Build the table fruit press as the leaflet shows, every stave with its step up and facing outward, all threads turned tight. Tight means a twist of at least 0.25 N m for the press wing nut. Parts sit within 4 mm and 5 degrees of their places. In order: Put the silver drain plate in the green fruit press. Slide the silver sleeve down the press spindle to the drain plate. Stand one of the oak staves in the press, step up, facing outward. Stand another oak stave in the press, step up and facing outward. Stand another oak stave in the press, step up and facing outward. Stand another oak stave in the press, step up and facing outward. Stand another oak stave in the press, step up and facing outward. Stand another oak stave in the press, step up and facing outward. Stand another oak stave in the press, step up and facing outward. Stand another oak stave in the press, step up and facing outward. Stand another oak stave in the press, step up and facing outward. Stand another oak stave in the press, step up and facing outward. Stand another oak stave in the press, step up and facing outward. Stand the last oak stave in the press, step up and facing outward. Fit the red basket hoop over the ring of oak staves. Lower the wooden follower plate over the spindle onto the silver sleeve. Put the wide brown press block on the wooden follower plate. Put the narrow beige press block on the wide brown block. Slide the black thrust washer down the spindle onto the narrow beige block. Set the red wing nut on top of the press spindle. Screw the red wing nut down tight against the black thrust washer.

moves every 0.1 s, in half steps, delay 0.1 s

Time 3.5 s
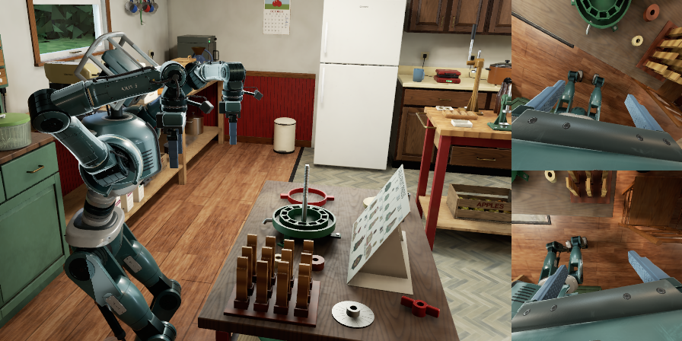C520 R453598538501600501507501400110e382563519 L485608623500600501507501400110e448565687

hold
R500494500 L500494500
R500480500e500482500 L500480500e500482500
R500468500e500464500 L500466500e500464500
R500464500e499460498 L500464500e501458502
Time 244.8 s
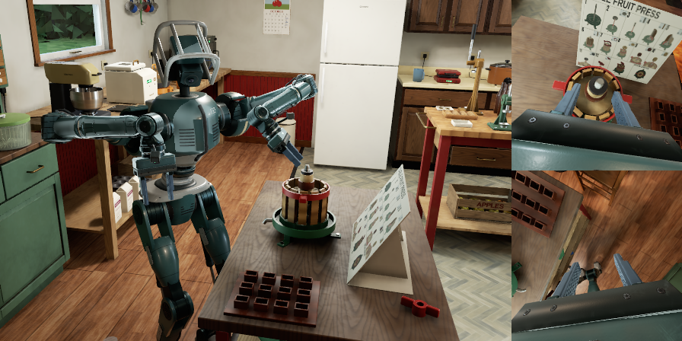C520 R434636552508599485412500453061e359590582 L543631640568572486480500402058e552577704

R462506387475528492500 L504502581510500552500
R456506390475530492500 L513510594512500559500
R448504394475530492500 L515512597512500561500
R441504397475530494500 L515512595512500559500
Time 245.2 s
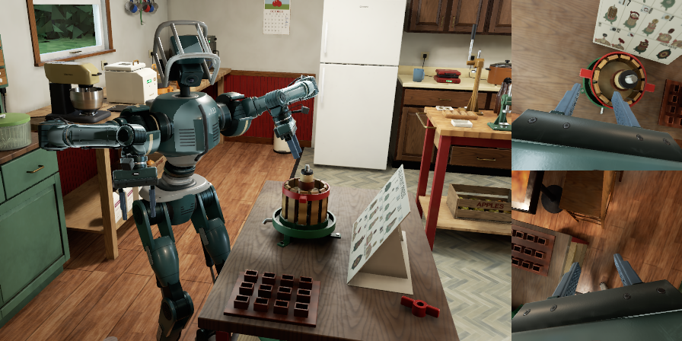C520 R426637528509594466404500474061e355596582 L544632658536593493480500402058e556581726

R435504399474530496500 L512510582512500552500
R429506404474528498500 L510506560509500537500
R422504408473528499500 L505502536505500522500
R417504413473528499500 L502500515504500509500
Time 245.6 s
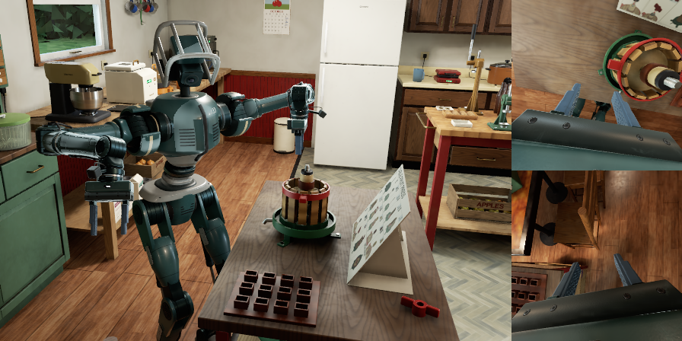C520 R411639507502586448400500495061e352599583 L546633673502600499480499402058e555592746

R415502419475528502500
R415502427477528502500
R425502438479522503500 L500502500
R445500457485516502500
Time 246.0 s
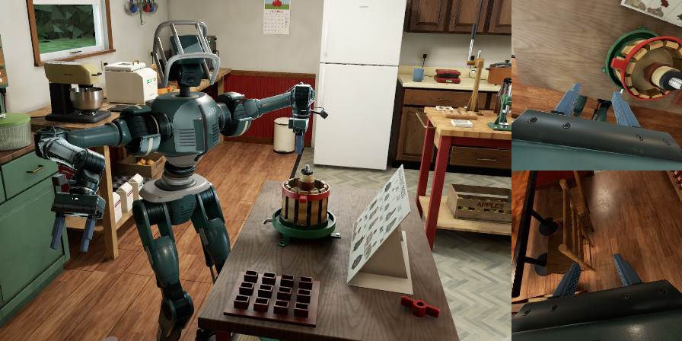C520 R393639490489575435401500516061e351602584 L546633674500600500480500402058e555593748

R467500475491510502500 L500500500
R486498488
R497500497498502500500
hold
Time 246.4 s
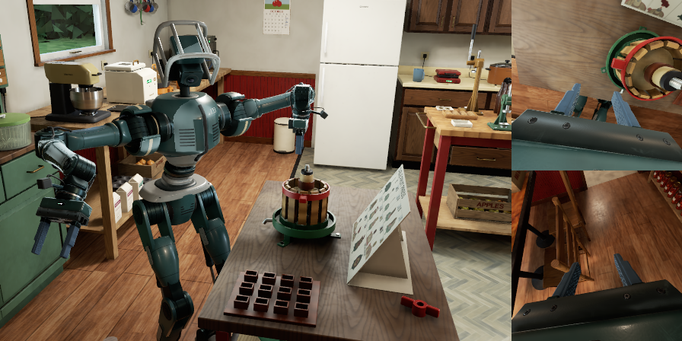C520 R386639485484571431402500522061e351603584 L546633675500600500480500402058e555593748

hold
B500500501
B500498504
B500494510
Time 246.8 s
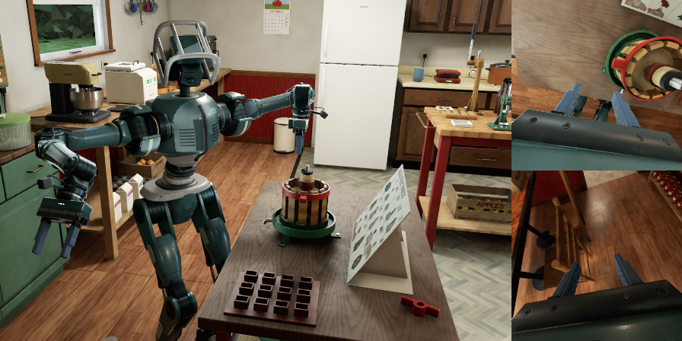C520 R387639485484571431402500522061e351603584 L546633675500600500480500402058e555593748

B499491517
B499488523
B499485529
B500482535
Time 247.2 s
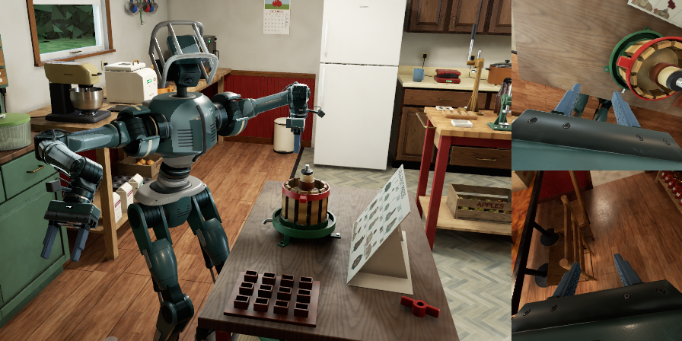C520 R395639480488571430401500516061e353603578 L544633679500600500486500401058e549593751

B500479540
B499477545
B499474549
B499472554
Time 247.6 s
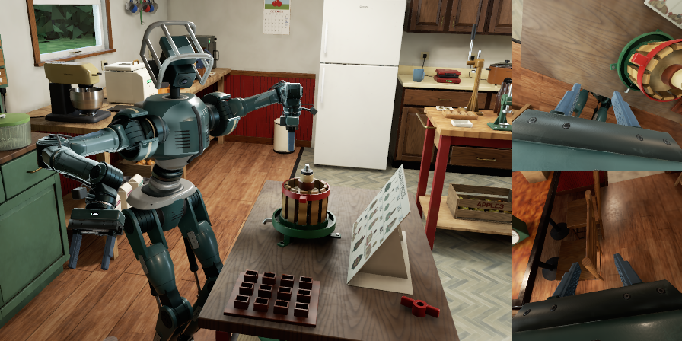C520 R416639471497571430400500504061e361603564 L538633687500600500498500400058e535593759

B500470558
B500468562
B500466566
B500465569
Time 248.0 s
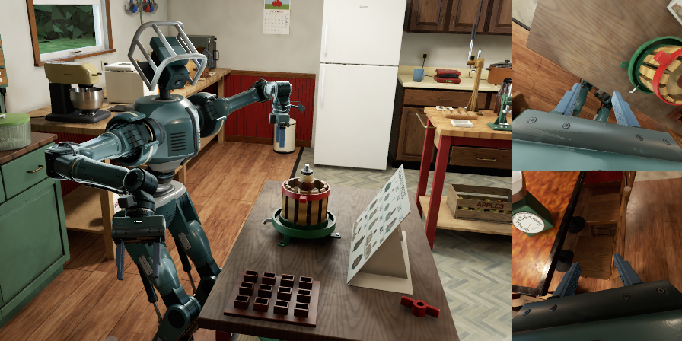C520 R447639462510571430401500486061e375603544 L527633697500600500517500401058e512593767

B500463571
B499462573
B500461574
B500461574
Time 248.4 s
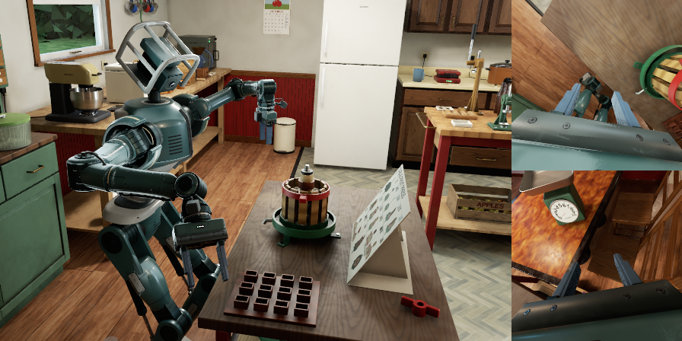C520 R485639460525571434407500464061e397603524 L512633706500600500538500407058e483593771

B500461576
B500462575
B500461575
B500462574
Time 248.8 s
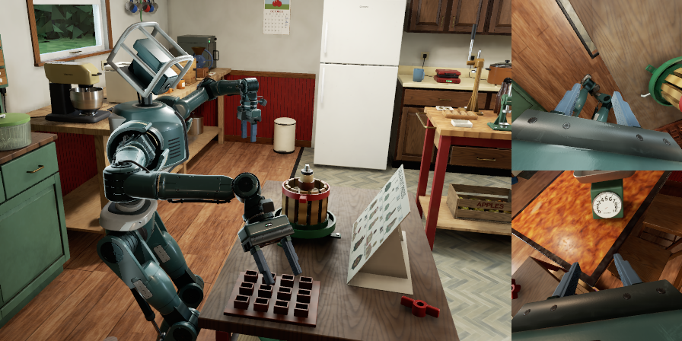C520 R525639466539571442417500444061e424603509 L495633712500600500558500418058e451593769

B500462573
B500464570
B500465567
B500467565
